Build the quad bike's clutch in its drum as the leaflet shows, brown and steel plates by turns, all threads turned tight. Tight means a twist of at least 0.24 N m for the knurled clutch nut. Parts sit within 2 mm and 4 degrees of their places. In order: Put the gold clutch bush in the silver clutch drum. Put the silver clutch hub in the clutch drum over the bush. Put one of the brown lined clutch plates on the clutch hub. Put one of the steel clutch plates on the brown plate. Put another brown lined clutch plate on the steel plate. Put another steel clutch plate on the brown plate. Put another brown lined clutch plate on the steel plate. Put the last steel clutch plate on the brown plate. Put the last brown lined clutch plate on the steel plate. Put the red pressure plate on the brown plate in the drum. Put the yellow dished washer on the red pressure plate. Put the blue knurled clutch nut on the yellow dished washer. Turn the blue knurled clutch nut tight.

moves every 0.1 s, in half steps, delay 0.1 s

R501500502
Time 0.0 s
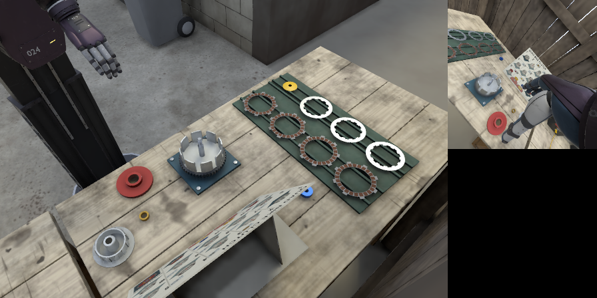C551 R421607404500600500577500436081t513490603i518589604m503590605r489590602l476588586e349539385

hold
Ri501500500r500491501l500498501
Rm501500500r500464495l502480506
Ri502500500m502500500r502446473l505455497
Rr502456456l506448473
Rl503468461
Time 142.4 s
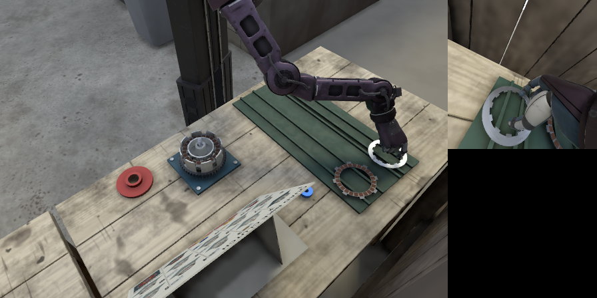C551 R613687392513599507541501409029t513510604i518569605m505534554r492532550l482532546e530633416

R503512506500496500500
R503524508500494500500
R502526507
R499520504
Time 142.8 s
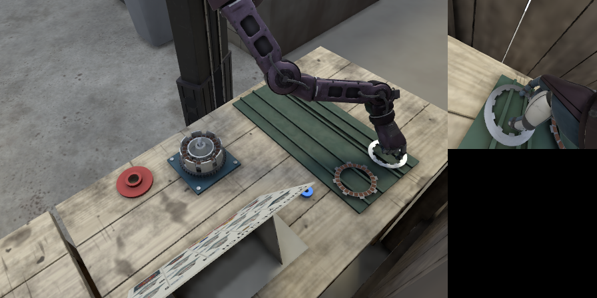C551 R614690392513599508543501410029t513510604i518569605m505534554r492532550l482532546e531633416

R500514503
R500510503
hold
hold
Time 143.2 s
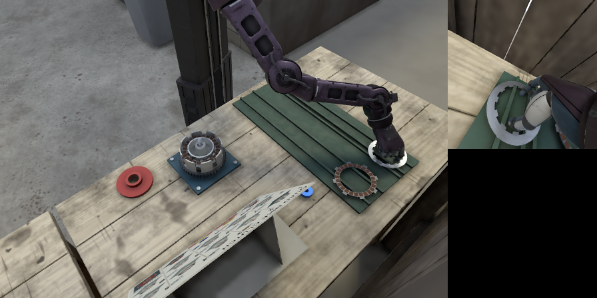C551 R614693392513599508544501410029t513510604i518569605m505534554r492532550l482532546e531633417

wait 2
Rt500493500i500505500
Rt500487500i500510500
hold
Ri500507500
Rt500492499i500507499
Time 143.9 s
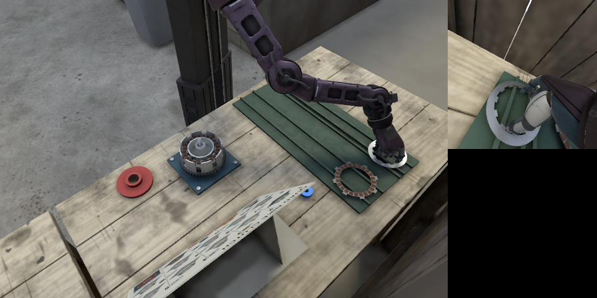C551 R614693392513599508544501410041t513501605i518576606m505534554r492532550l482532546e531633417

Rt500489498i500510499
Rt500485497i500513498
Rt500483495i500516496
Ri501516496
Rt501486496i501515496
hold
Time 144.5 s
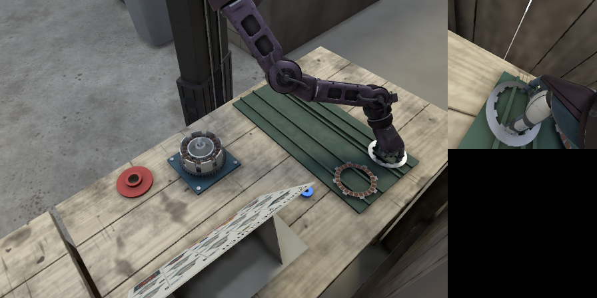C551 R614693392513599508544501410043t513500606i517576607m505534554r492532550l482532546e531633417

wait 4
R500498503
hold
hold
R500466503
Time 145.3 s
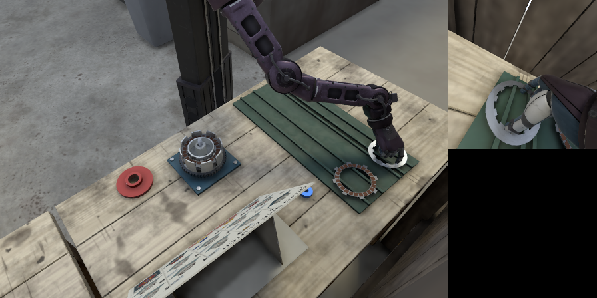C551 R614693392513599508544501410042t514501606i517577606m505534554r492532550l482532546e531633417

R500434503
R500424503
R499436504
R500462503
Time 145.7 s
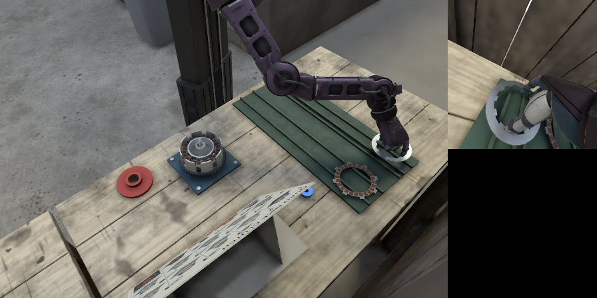C551 R614684392513599508544501410042t514501606i518577606m505534554r492532550l482532546e529633415

R500484503
hold
R500498503
hold
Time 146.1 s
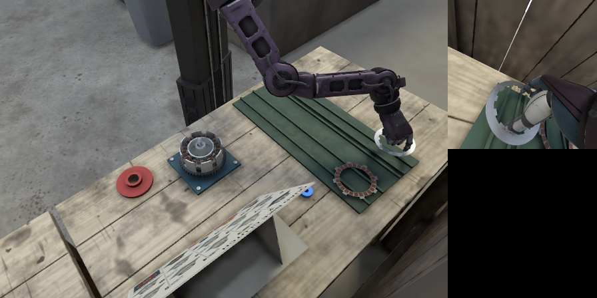C551 R614679392513599508544501410042t514501606i518577606m505534554r492532550l482532546e529633414

B499502496
B497507485
B494515468
B491523452
B488529439
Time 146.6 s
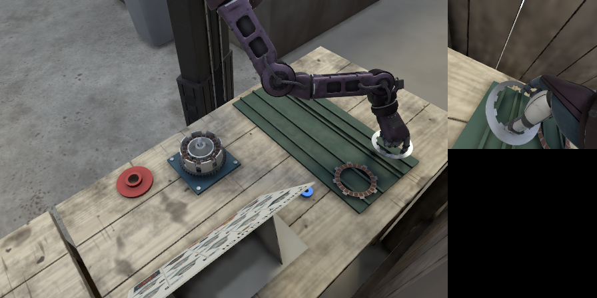C551 R610679390513599507540502408042t514501606i518577606m505534554r492532550l482532546e526633415

B487532432
B487534428
B487533429
B488530437
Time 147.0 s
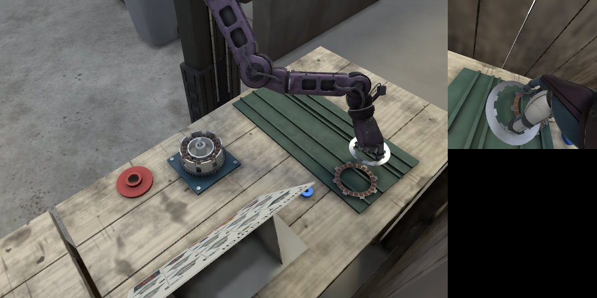C551 R590679385514599504522501402042t514501606i518577606m505534554r492532550l482532546e513633425

B490525447
B493518461
B496510479
hold
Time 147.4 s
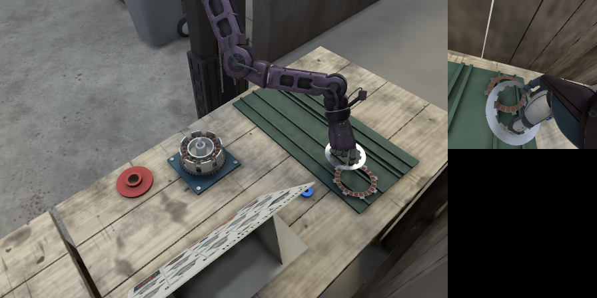C551 R574678383515599502506501400042t514501606i518577606m505534554r492532550l482532546e504633434

hold
hold
hold
hold
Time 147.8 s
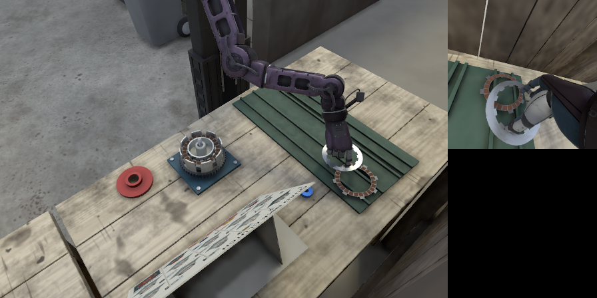C551 R573679382515599502505501400042t514501606i518577606m505534554r492532550l482532546e503633435

R493478502500488500500
R483458495500476500500
R456446485500468500500
R436444477500464500500
